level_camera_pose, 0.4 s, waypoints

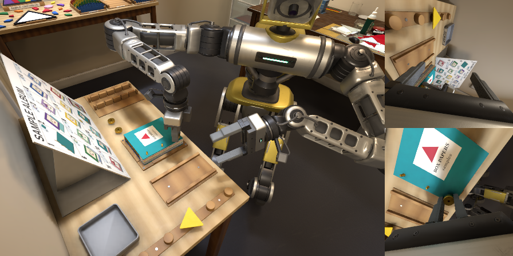R -33 526 503, 0 100 0, 15 0 99, 23. L 84 443 376, -91 29 -29, -24 -95 -19, 110. Base. Camera 582, 3 70 71, 100 -4 0
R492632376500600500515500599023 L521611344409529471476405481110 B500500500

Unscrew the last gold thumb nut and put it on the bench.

R492632376500600500428500569000
